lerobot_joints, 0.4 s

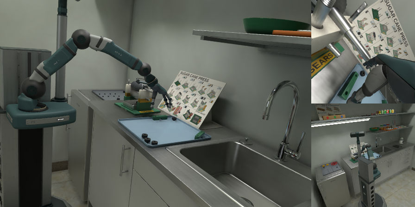R joints -66 33 83 25 -22, 329 615 990, 24 -2 -97, 11 99 0, 96, tips 15 -12 123, 22 106 124, 4 106 126. Torso joints 571. Base. Camera 1399 -343 1371, -73 63 -25, 62 77 12
{"j1.pos": -66.2, "j2.pos": 33.2, "j3.pos": 82.9, "j4.pos": 24.6, "j5.pos": -22.4, "grip.pos": 100, "thumb_x.pos": 15.1, "thumb_y.pos": -12.0, "thumb_z.pos": 123.1, "index_x.pos": 21.5, "index_y.pos": 106.1, "index_z.pos": 124.1, "middle_x.pos": 3.8, "middle_y.pos": 106.0, "middle_z.pos": 125.6, "t1.pos": 571.1, "forward.pos": 0.0, "left.pos": 0.0, "turn_left.pos": 0.0}

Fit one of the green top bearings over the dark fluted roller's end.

{"j1.pos": -65.9, "j2.pos": 34.4, "j3.pos": 83.9, "j4.pos": 22.3, "j5.pos": -22.6, "grip.pos": 100, "thumb_x.pos": 15.2, "thumb_y.pos": -12.2, "thumb_z.pos": 123.4, "index_x.pos": 21.4, "index_y.pos": 106.2, "index_z.pos": 124.4, "middle_x.pos": 3.9, "middle_y.pos": 106.2, "middle_z.pos": 125.6, "t1.pos": 571.0, "forward.pos": 0.0, "left.pos": 0.0, "turn_left.pos": 0.0}
